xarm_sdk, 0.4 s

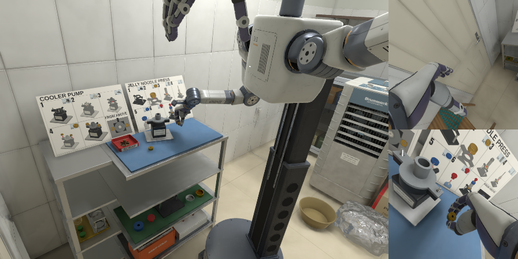R 336 -411 86, 0 -1 -100, 33 -94 1, 18, tips 15 30 124, 23 63 125, 6 63 125, -10 41 58, -21 40 53. L 442 401 646, 0 0 -100, -100 0 0, 96, tips 15 12 123, 21 -106 124, 4 -106 125, -13 -107 122, -28 -104 102. Camera 548 763 676, -22 -86 -47, -97 22 6
right.set_servo_cartesian([336.5, -410.8, 86.2, 179.7, 0.2, 19.5])
right.set_gripper_position(160)
right.move_thumb(15.1, 30.1, 123.9)
right.move_index(23.4, 63.2, 125.5)
right.move_middle(5.9, 63.3, 125.1)
right.move_ring(-9.8, 40.7, 57.9)
right.move_little(-21.4, 40.2, 52.5)
left.set_servo_cartesian([441.9, 400.6, 646.1, -180.0, -0.1, -90.0])
left.set_gripper_position(850)
left.move_thumb(15.0, 12.0, 123.1)
left.move_index(21.1, -105.7, 124.2)
left.move_middle(4.0, -106.2, 125.3)
left.move_ring(-12.5, -106.9, 121.5)
left.move_little(-28.1, -104.4, 102.2)

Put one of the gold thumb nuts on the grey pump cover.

right.set_servo_cartesian([351.1, -409.1, 145.1, 179.6, 0.2, 37.6])
right.set_gripper_position(32)
right.move_thumb(15.5, 41.5, 120.8)
right.move_index(23.1, 56.8, 123.3)
right.move_middle(5.9, 58.3, 122.8)
right.move_ring(-9.8, 41.7, 55.9)
right.move_little(-21.3, 40.7, 51.8)
left.set_servo_cartesian([442.2, 400.2, 646.1, -180.0, 0.0, -90.0])
